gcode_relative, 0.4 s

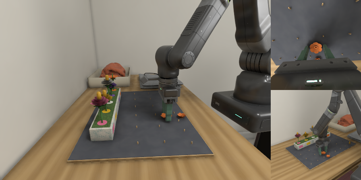R 479 34 28, 0 0 -100, -13 -99 0, 51. Camera 673 522 309, -14 -94 -33, -99 16 -3

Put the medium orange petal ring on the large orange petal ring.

G91 G1 X-0.1 Y0.3 Z0.2 A-0.1 B-0.3 C0.0 S45.3
